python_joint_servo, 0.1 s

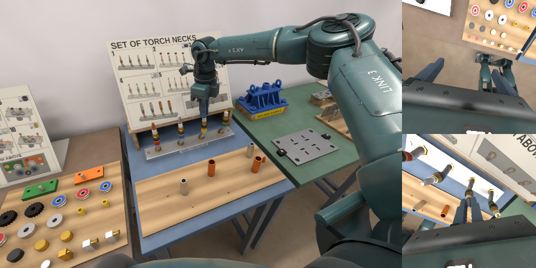R joints 108 32 -121 67 -68 78 166, 579 -257 960, 0 0 -100, 67 -74 0, 11. L joints 5 107 12 124 113 -94 36, 314 364 1067, 0 0 -100, 0 -100 0, 110. Torso joints 378. Base. Head -24 41. Camera 106 -34 1314, 69 -31 -65, -41 -91 0
right.servo_j([1.879, 0.564, -2.105, 1.172, -1.180, 1.353, 2.896])
right.gripper.move(0.011)
left.servo_j([0.085, 1.864, 0.202, 2.169, 1.975, -1.636, 0.628])
left.gripper.move(0.110)
torso.move(0.378)
base.move(0.000, 0.000, 0.000)
head.move(-0.419, 0.714)

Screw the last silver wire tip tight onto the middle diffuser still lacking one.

right.servo_j([1.863, 0.584, -2.061, 1.191, -1.224, 1.365, 2.478])
right.gripper.move(0.026)
left.servo_j([0.087, 1.863, 0.201, 2.170, 1.975, -1.637, 0.629])
